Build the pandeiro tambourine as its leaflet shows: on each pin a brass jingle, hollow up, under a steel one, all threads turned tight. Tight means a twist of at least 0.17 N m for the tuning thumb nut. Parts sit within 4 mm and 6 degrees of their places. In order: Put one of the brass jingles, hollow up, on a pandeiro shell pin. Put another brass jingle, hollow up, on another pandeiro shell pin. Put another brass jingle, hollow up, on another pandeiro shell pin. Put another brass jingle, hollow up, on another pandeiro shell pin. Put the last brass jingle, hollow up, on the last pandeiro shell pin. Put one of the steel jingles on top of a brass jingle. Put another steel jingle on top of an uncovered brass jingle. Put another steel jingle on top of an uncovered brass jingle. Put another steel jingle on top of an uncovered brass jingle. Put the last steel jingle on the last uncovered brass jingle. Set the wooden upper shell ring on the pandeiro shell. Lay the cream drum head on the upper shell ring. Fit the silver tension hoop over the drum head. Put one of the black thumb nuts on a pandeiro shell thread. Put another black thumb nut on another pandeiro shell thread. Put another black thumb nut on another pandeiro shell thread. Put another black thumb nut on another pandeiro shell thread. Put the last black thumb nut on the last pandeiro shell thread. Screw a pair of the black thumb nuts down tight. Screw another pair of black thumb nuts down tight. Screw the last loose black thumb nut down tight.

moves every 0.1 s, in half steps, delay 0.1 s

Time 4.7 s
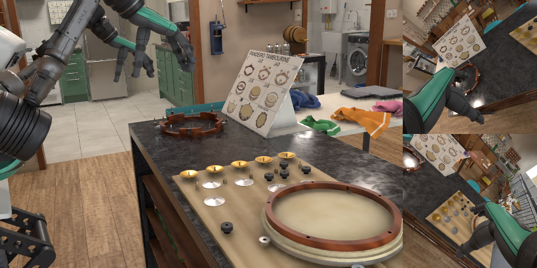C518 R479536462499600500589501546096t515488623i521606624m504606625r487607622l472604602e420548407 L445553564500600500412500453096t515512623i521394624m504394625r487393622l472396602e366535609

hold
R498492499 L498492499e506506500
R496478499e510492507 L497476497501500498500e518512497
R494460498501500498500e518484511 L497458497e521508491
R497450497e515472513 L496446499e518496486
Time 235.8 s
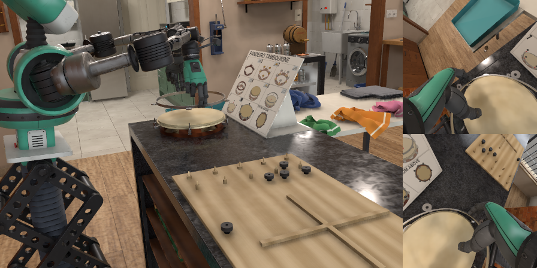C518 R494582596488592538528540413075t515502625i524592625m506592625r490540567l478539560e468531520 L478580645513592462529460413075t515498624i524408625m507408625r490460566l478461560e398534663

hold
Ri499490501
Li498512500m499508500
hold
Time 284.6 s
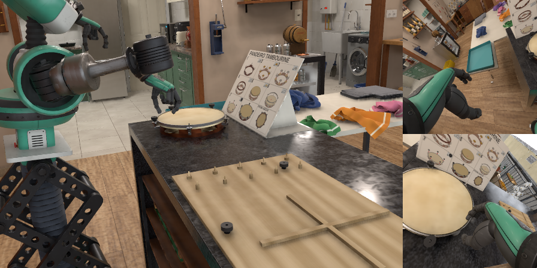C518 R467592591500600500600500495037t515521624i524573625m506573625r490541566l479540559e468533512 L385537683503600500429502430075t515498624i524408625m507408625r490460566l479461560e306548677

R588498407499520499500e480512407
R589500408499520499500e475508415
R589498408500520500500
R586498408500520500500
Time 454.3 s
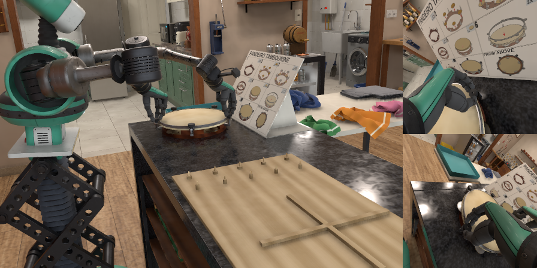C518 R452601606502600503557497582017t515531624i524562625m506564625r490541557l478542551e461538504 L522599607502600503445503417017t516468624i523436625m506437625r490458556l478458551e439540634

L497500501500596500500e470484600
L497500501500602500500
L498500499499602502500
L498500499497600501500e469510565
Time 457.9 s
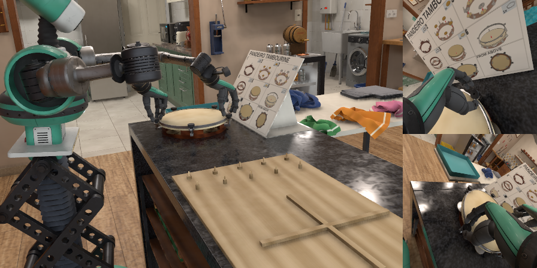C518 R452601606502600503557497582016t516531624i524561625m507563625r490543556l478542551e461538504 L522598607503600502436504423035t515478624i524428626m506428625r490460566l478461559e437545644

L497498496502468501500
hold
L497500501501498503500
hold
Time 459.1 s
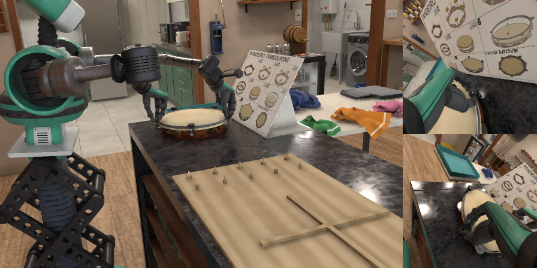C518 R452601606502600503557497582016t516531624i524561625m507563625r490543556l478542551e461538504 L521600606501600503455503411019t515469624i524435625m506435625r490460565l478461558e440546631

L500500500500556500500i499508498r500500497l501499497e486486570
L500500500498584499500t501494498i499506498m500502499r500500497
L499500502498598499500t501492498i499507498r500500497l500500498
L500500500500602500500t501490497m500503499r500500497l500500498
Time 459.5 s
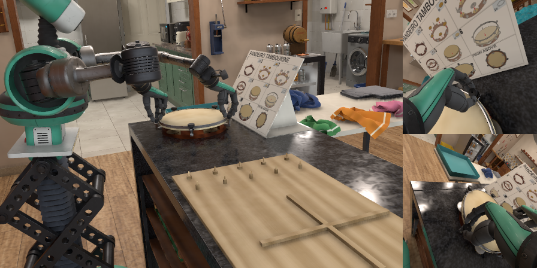C518 R452601606502600503557497582016t516531624i524561625m507563625r490543556l478542551e461538504 L522600606503600502418504442017t515468623i524436625m506437624r490460561l479460555e437544645

L498500499500604500500t501489497i499508498l500500498e465506576
L498500499497604501500r500499497l500499498
L498500499497596501500m500504499l500499498
L500500500498586499500
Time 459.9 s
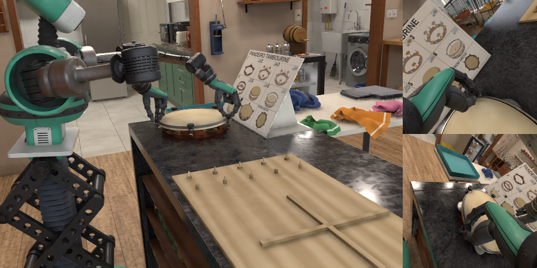C518 R452601606502600503557497582016t516531624i524561625m507563625r490543556l478542551e461538504 L522600607503600500401503515017t515467623i524435625m506437624r490459558l479459552e430546662

L501500498498582499500r500499499l500499499
L503500499498582499500
L502500501500582500500
L500500500500576500500r499498499
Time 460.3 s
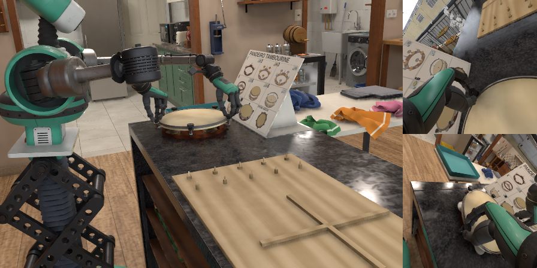C518 R452601606502600503557497582016t516531624i524561625m507563625r490543556l478542551e461538504 L522600607503600498428504569016t515468623i524435625m506437625r490458556l478458551e429552663

L500500500500568500500
L502500501500564500500
L500500500500552500500
L498500499500528500500
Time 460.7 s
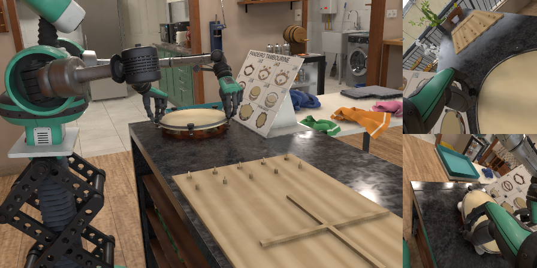C518 R452601606502600503557497582016t516531624i524561625m507563625r490543556l478542551e461538504 L522600606501600496470504595016t515468623i524435625m506437625r490457556l478458551e435555649

Lt501491498i499508498m500503499
Lt502489497
hold
L499498502t501493498i499505499m500502499
L499496502t500499500i500501500m500501500
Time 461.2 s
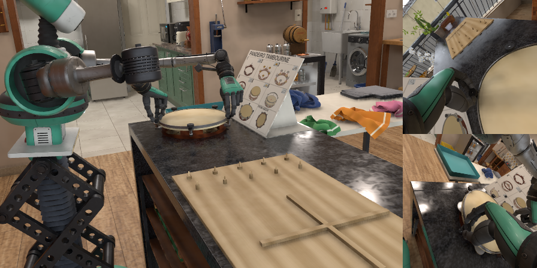C518 R452601606502600503557497582016t516531624i524561625m507563625r490543556l478542551e461538504 L522600606501600496477504597017t515468624i524436625m506437625r490457556l478458551e438553642

L499494502503494499500t500501500i500499500m500499500
L499496502503478499500t500502500i500499500m500499500e485502549
L497498501500456500500t500502500i500498500m500498500
L497498501500434500500t500502500i500497500m500497500
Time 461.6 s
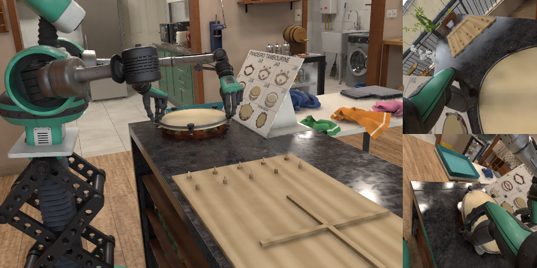C518 R452601606502600503557497582016t516531624i524561625m507563625r490543556l478542551e461538504 L522599607501600497471503596020t514470624i524434626m506435625r490457556l478458551e436553646

L496498500500418500500t501506500i500495500m500494500r500502502l500501502e461486583
L496498498498414499500t501507501m500494500r500501504
L496500498498416499500t501506500m500496500r500502507l501502506
L497500496498416499500t500503500l501501503e492476514
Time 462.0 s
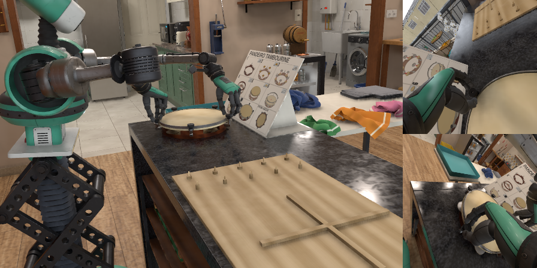C518 R452601606502600503557497582016t516531624i524561625m507563625r490543556l478542551e461538503 L522599607502600498425503566031t515475624i524429626m506429625r490458558l478459552e429551662

L497500496498412499500r500500504l501502503e502502496
L499498497500408500500r500500502l501501503
L501498498500404500500r500500502
L501498498500398500500r500500502l500500502
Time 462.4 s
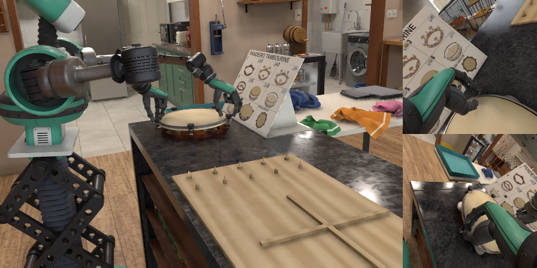C518 R452601606502600503557497582016t516531624i524561625m507563625r490543556l478542551e461538504 L521599606503600499400503507035t515478624i524429626m506428625r490459564l479461557e429549662

L498500499502396501500
L498498499502396501500r500501501l500500501
Rt499515495i499494498m499494498 L499500497501394503500e533494386
L499500497501408503500
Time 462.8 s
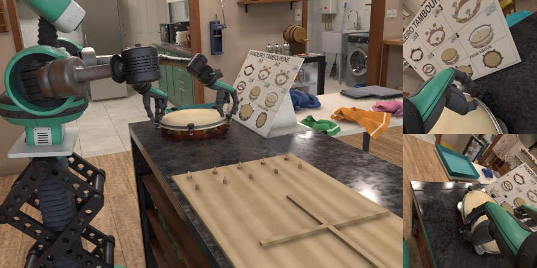C518 R452601606502600503557497582016t516531624i524561625m507563625r490543556l478542551e461538504 L521599606503600501423504437035t515478624i524429626m506428625r490459566l479461559e436549647

L496498498502446501500
hold
hold
hold
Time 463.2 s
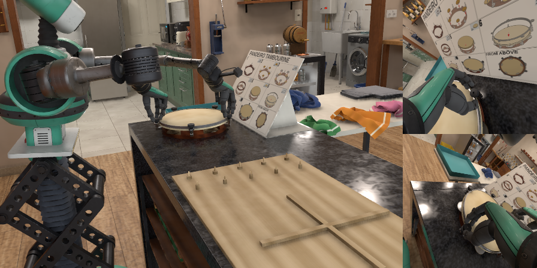C518 R452601606502600503557497582016t515531624i524561625m506563625r490543556l478542551e461538504 L521599606502600503456504410035t515478624i524429626m506428625r490460566l479461560e440548632

hold
hold
L499500497
L501500498
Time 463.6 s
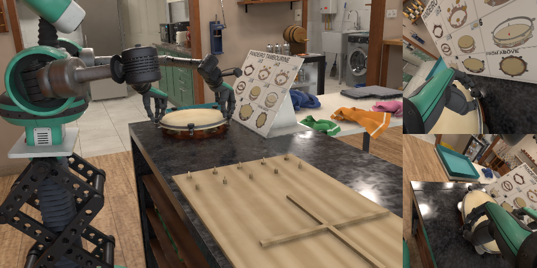C518 R452601606502600503557497582016t515531624i524561625m506563625r490543556l478542551e461538504 L521599606502600503456504410035t515478624i524429626m506428625r490460566l479461560e440548632

hold
hold
L502502496i500503499m500501500
L505504496t500494500i500507499m500507500
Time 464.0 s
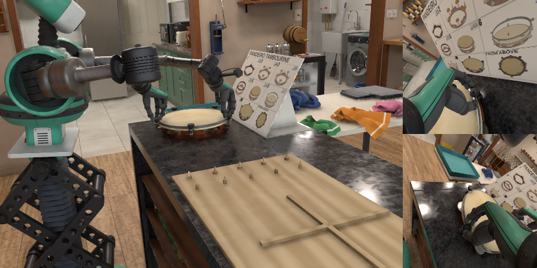C518 R452601606502600503557497582016t515531624i524561625m506563625r490543556l478542551e461538504 L521599606502600503456504410035t515478624i524429626m506428625r490460566l479461560e440548632

L505504496t500489500i500506500m500512500
L503502499500504500500i500504500m500507500
L500500500500518500500t500496500i500504500m500502500
L500500500500536500500t500500499i500501500m500502499
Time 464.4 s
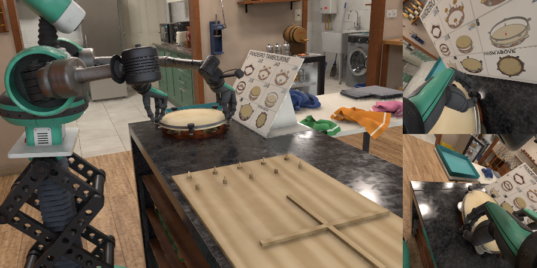C518 R452601606502600503557497582016t515531624i524561625m506563625r490543556l478542551e461538504 L522600605502600503455504411020t515470624i524435625m506436626r490460566l479461560e440549631

L499500502500564500500t500495498i499503499m500505498r500500499l500500499e485490581
L499500502500590500500t501489496i499505498m500507497r500500497l501500497
L499500502500602500500t501488497
L499498502498602499500t500487497i499506499m500506498r500500497l501499497e464502590
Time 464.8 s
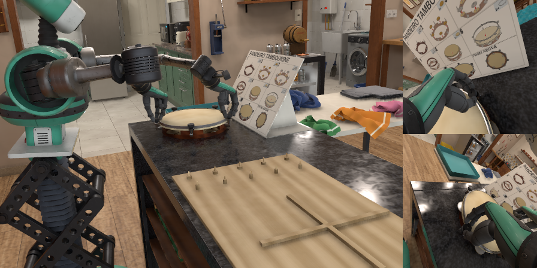C518 R452601606502600503557496582016t515531624i524561625m506563625r490543556l478542551e461538504 L522600606503600503421504439018t515470624i523436625m506437625r490460565l479461558e437547646

L500498500497602501500t500488497r500500497l501499497
L500498500498602499500
L502500501498596499500r500500497l500500498e479508534
L502498501498586499500
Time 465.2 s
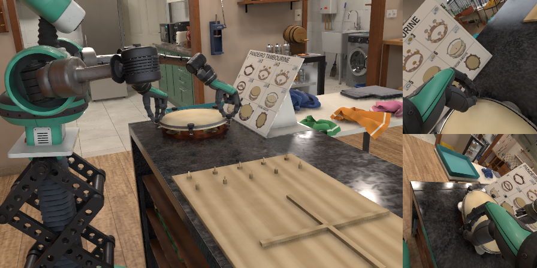C518 R452601606502600503557496582016t515531624i524561625m506563625r490543556l478542551e461538504 L522600606503600500401503511017t516469624i523436626m506437625r490460561l479460555e430549662

L502498501498582499500i500506498r500499497l500500498
L502500501498582499500
L504498502498580499500
L504498502500572500500t499488496r500499498l500499499
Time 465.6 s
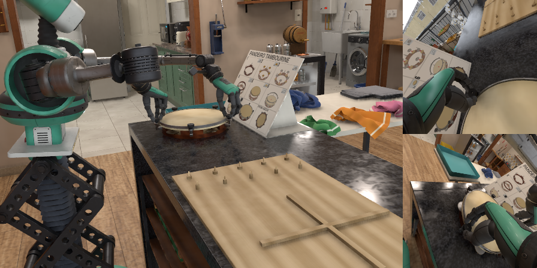C518 R452601606502600503557497582016t515531624i524561625m506563625r490543556l478542551e461538504 L522600606502600498426503567017t516469624i524436625m506437625r490460558l479460553e430553661

Rt501514496m500493497 L502498501501562498500
L502498501501556498500
L500498500500548500500r500498499l500499499
L500498500500526500500
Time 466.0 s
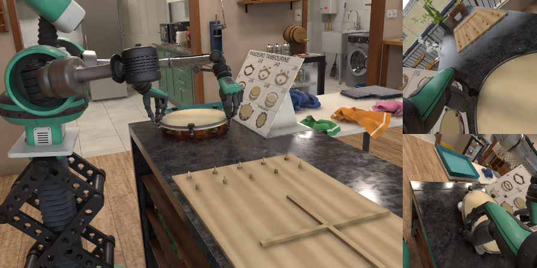C518 R452601606502600503557497582016t515531624i524561625m506564625r490543556l478542551e461538504 L523600606501600496466504594017t516469624i524436625m506438625r490459556l478459552e436555648

hold
L499498502
L499498502503500499500
hold
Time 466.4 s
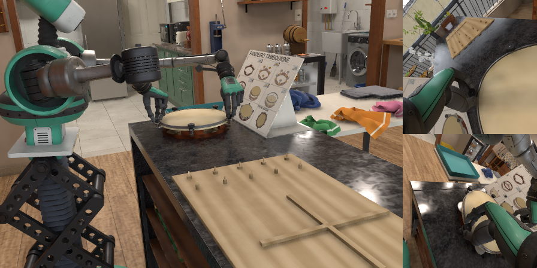C518 R452601606502600503557497582016t515531624i524561625m506563625r490543556l478542551e461538504 L523600606501600496477504597017t516469624i524436625m506438625r490457556l478458551e438553641

Lt499493498i499504499m500503499
L499494502t500499500i500501500m500501500
L500492500500494500500t500501500i500499500m500499500
L500494500500478500500t500501500i500499500m500499500
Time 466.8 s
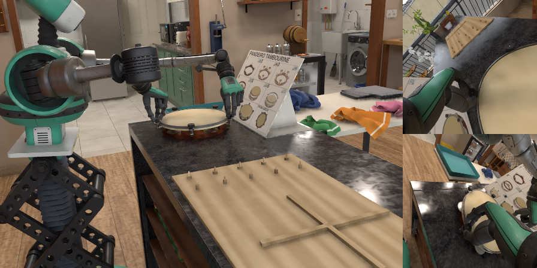C518 R452601606502600503557497582016t515531624i524561625m506564625r490543556l478542551e461538504 L523600606501600497477503597018t516469624i524436625m506437625r490457556l478458551e438553641

L498496499500458500500t500502500i500498500m500498500e474506577
L496498500500434500500t500502500i500497500m500497500
L495500497497418501500t500506500i500494500m500492500r500502502l500501502
L496500495498414499500r500501504l500501503
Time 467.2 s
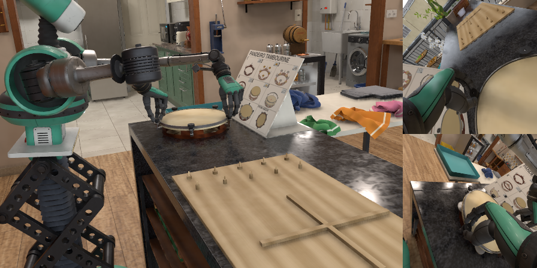C518 R452601606502600503557497582016t515531624i524561625m506563625r490543556l478542551e461538504 L523599607502600498449502586023t516472624i524433625m506435625r490457556l478458551e433554655

L496500495498416499500r500503505l501502506
L496498495497416501500t500502500r500501506l500500504e491478516
L497498496497414501500l500500502e502504496
L499498497500410500500r500499503l500500502
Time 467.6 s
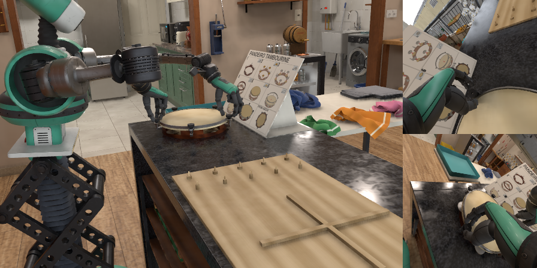C518 R452601606502600503557497582016t515531624i524561625m506564625r490543556l478542551e461538504 L522599606503600499408503539034t515477624i524429625m506428625r490460561l478460556e429549664

L499500497500402500500r500500502
L502498496502398501500r500500502
L502498496502396501500l500500501
L500498496502396501500
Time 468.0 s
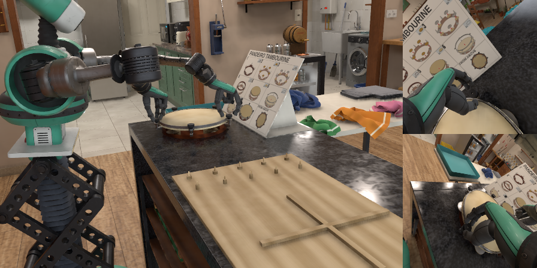C518 R452601606502600503557497582016t515531624i524561625m506563625r490543556l478542551e461538504 L522599606504600500405504470034t515478624i524429625m506428625r490460565l478460558e433550656

L499500497501394503500l501500501e530490384
L496500498501408503500l501501501
L496498498502446501500
L495500497
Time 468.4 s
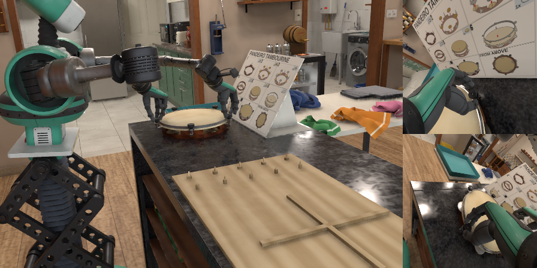C518 R452601606502600503557497582016t515531624i524561625m506563625r490543556l478542551e461538504 L523599605503600502449503414034t515478624i524429625m506428625r490459566l479461559e440549634

hold
hold
hold
L497502501i500502500m500501500
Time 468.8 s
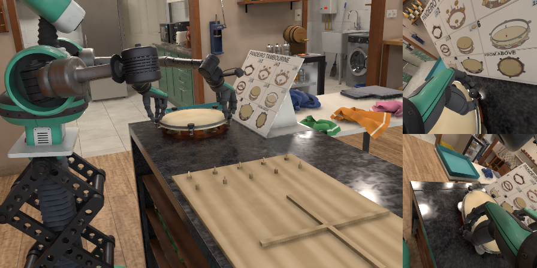C518 R452601606502600503557497582016t515531624i524561625m506563625r490543556l478542551e461538504 L522599605502600503456504410034t515478624i524429625m506428625r490460566l479461559e440549630

L496506503t500494500i500507500m500507500
Lt500489500i500511500m500511500
L499502502500504500500t500496499i499502499m500502499
L499500502500518500500t500501500i499502500m500502500
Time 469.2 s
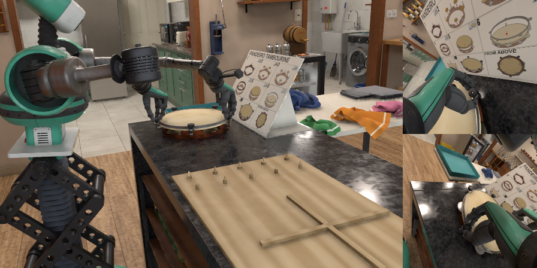C518 R452601606502600503557497582016t515531624i524561625m506563625r490543556l478542551e461538504 L522600605502600503456504410023t515473624i524435626m507434626r490460566l479461559e440549631

L498500499500536500500t500501500i499502500m500501500
L500498500500564500500t500495499i500506499m500505499e484492578
L499498502499590502500t501488498i499508498m499506498r500500497l500500498
L497498501499602502500t501486496i499509497m499507497l501500497
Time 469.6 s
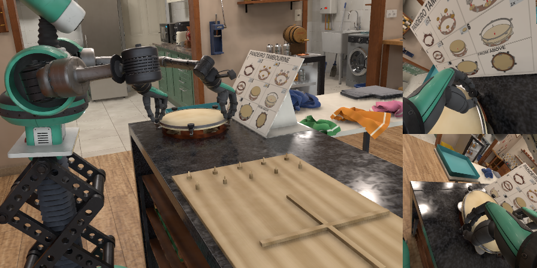C518 R452601606502600503557497582016t515531624i524561625m506563625r490543556l478542551e461538504 L522600606503600503433504426020t515471624i524436626m507437625r490460566l479461559e438549641

L497500501498602499500m500505498e464502590
L497500501498602499500i499510497m500505498r500500497l501499497
L499498502498602499500t500489497
L499498502498596499500r499500497l500500498e479508534
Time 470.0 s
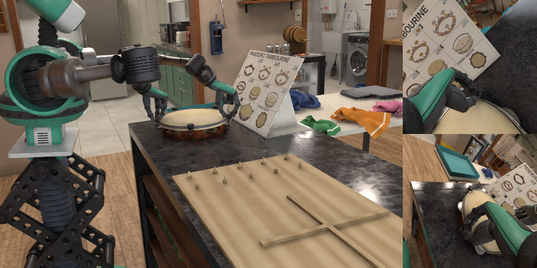C518 R452601606502600503557497582016t516531624i524561625m506563625r490543556l478542551e461538504 L522600606503600501400503492016t516468623i524436626m506439624r491460562l480461556e431549660

L501498503498590499500r499500497l500500498
L501498503498586499500
L502498501498586499500r500499497l500499498
L502498501500582500500
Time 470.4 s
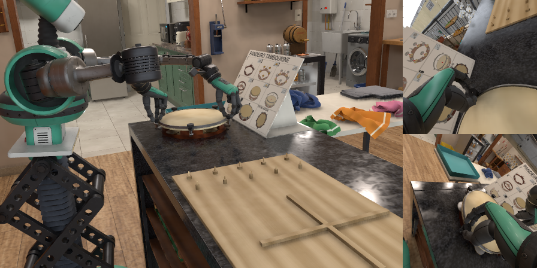C518 R452601606502600503557497582016t516531624i524561625m506563625r490543556l478542551e461538504 L522600606503600499418503557016t516468624i525436626m506439624r490460559l479460553e429553663

L502498501499572502500
L502498501500562500500r500499499l500499499
L502498501500558500500
L500498500500542500500
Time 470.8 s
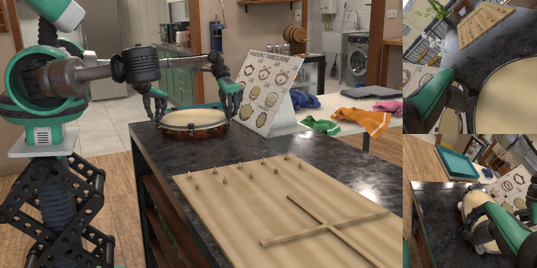C518 R452601606502600503557497582016t516531624i524561625m506563625r490543556l478542551e461538504 L523600607501600497459503591016t516469624i525437625m506439624r490459557l479459552e434555651

L496498498498520499500r500499499
hold
hold
hold
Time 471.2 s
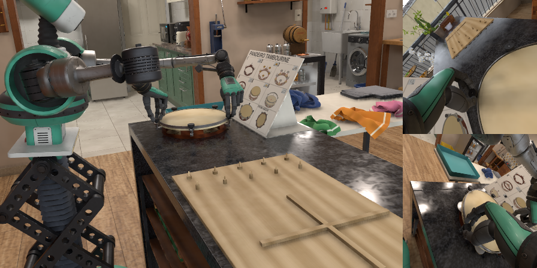C518 R452601606502600503557497582016t516531624i524561625m506563625r490543556l478542551e461538504 L523600606501600496478504597016t515469624i524437625m506439624r490458556l478459551e438553641

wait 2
L500496500t500495499i499504499m500502499
L500492500502498501500t500501500i500499500m500499500
L500492500502484501500
L498494499500464500500t500501500i500499500m500498500e477510574
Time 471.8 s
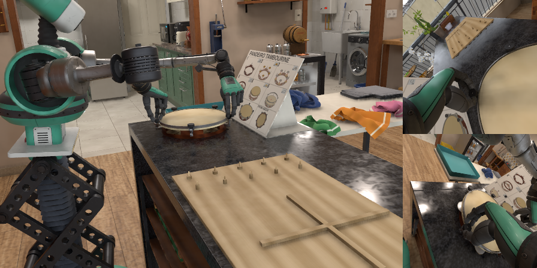C518 R452601606502600503557497582016t516531624i524561625m506563625r490543556l478542551e461538504 L523600606500600496477504597018t515470624i524436626m506438625r490458556l478459551e438553641

L496500503500442500500t500501500i500498500m500498500
L496500500500424500500t500503500i500496500m500496500
L495498497498416499500t500507500i500493500m500493500r500502503l501502502
L496498495498416499500m500493500r500502506l500502505
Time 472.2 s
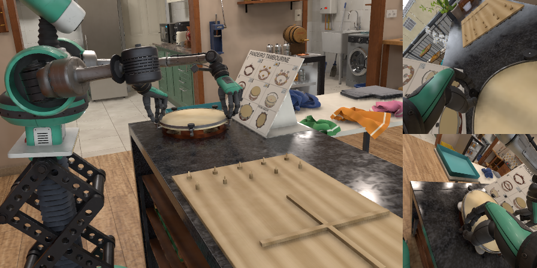C518 R452601606502600503557497582016t515531624i524561625m506563625r490543556l478542551e461538503 L523599607501600498441502581022t515472624i525434626m506436625r490458556l478459551e432554657

L496500495498418499500i499496500r500501505l500502505
L497500496498416499500i499499500r500500503
L497500496499414502500m501499501r500500502l501500502
L497498496499408502500r500500502l501500502
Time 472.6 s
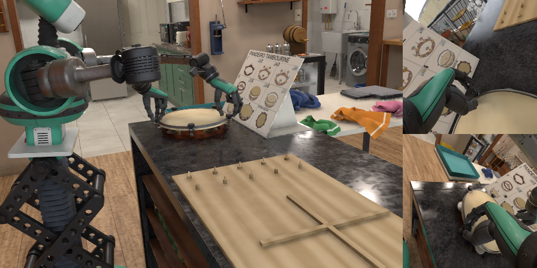C518 R452601606502600503557497582016t516531624i524561625m506563625r490543556l478542551e461538504 L522599606503600499405503531034t515478624i524428626m506429625r490459561l478461556e428549664

L499498497500400500500r500500502
L501500498502396501500r500500502l500500502e537490424
L501498498502396501500r500500502
L499496497502396501500
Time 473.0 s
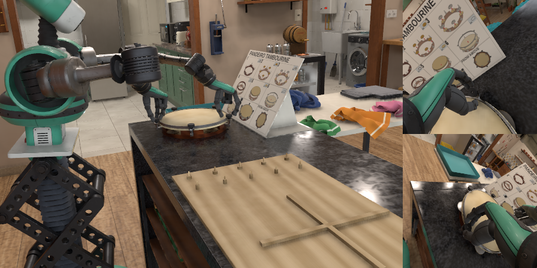C518 R452601606502600503557497582016t515531624i524561625m506563625r490543556l478542551e461538504 L522599606503600500408503461035t515478624i524428626m507428626r490459564l479461558e434547654

L497500496502396501500r500500501
L497500496502426501500e517502402
L495500497501468503500
L496498500501492503500
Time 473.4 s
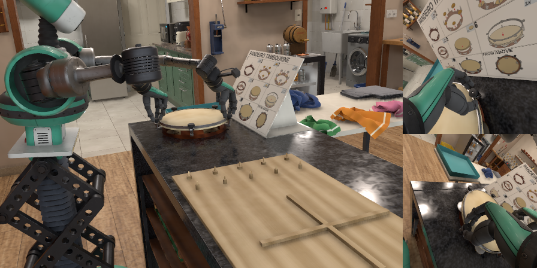C518 R452601606502600503557497582016t516531624i524561625m506563625r490543556l478542551e461538504 L522599605503600503453504412035t515478624i524428626m507428626r490460565l479461559e440548633

hold
hold
hold
hold
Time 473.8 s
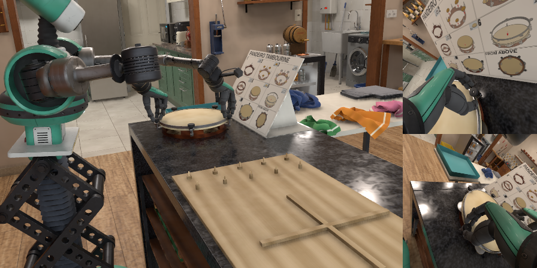C518 R452601606502600503557497582016t515531624i524561625m506563625r490543556l478542551e461538504 L521599605502600503456503410035t515478624i524428626m507428626r490460566l479461559e440547631

hold
L499498502
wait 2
L504502502i500502500m500502500
L504506505t500494501i500507500m500507500
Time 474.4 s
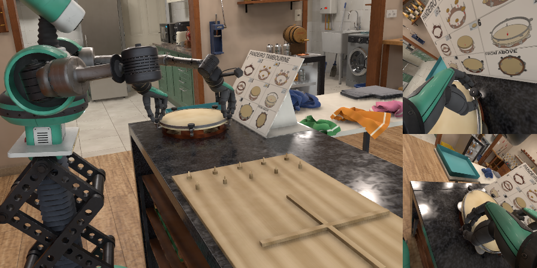C518 R452601606502600503557497582016t515531624i524561625m506563625r490543556l478542551e461538504 L521599606501600503456503410035t515478624i524428626m507428626r490460566l479461559e440547631

Lt500489501i500511500m500511500
L502502501500504500500t501496499i500502499m499502499
L500500500500518500500t500498500i500502500m500502500
L498500499500536500500t500497499i500503499m500502499
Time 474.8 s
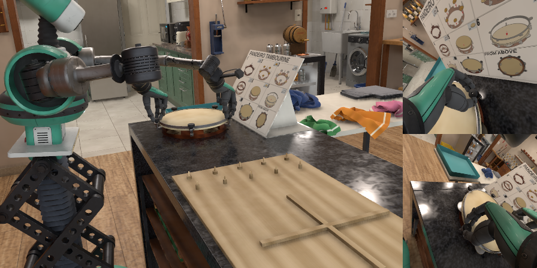C518 R452601606502600503557497582016t515531624i524561625m506563625r490543556l478542551e461538504 L522600606501600503454503412021t515471624i524435625m506435625r490460566l479461559e440548631

L499498502498564499500t501491498i500506499m500506499r500500499l500500499
L499500502498590499500t501486497i499508498m499507498r500500497l501500497e475492603
L499500502500602500500t501485496i499508498m499508497
L499498502500602500500r500500497l501499497
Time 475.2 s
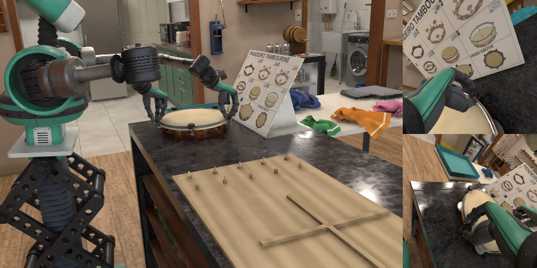C518 R452601606502600503557497582016t515531624i524561625m506563625r490543556l478542551e461538504 L522600606503600502415503447017t516469624i524437625m506438625r490460564l479461557e437547647

L500498500498602499500r500500497l501500498e464508574
L500500500498602499500m500506498l500500498
L499498502498596499500t500486496r499500497l500500498e482508533
L501498503498588499500
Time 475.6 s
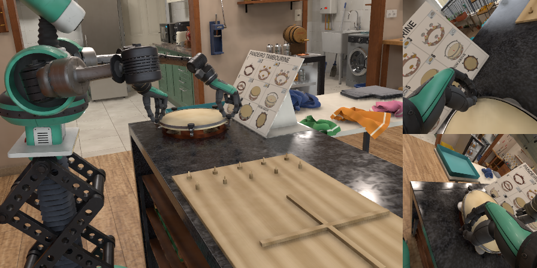C518 R452601606502600503557497582016t515531624i524561625m506563625r490543556l478542551e461538503 L522600606503600500402503520016t516469624i524438625m505438625r491460560l479461555e430548662

L504498502498582499500r500499497l500499498
L504498502498582499500
L504498502498580499500
L502498501498570499500r499499499l500499499
